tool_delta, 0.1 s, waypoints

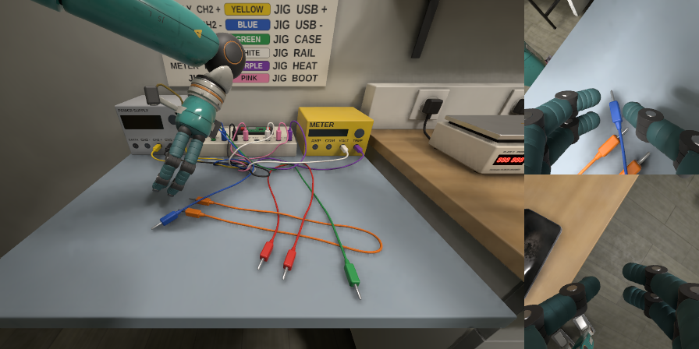R 522 33 54, 34 94 0, 56 -20 -80, 19, tips 0 -19 146, 12 18 147, -12 17 147. L -160 190 290, -41 76 -51, -50 28 82, 19, tips 0 18 146, 12 -18 146, -12 -18 147. Base. Head 24 31. Camera 263, 0 52 86, 100 0 0

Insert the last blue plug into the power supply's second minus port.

R501500501500501499501t500501499i500500499m500500500 L500500500500499500501i500500500m500500500 B500500500
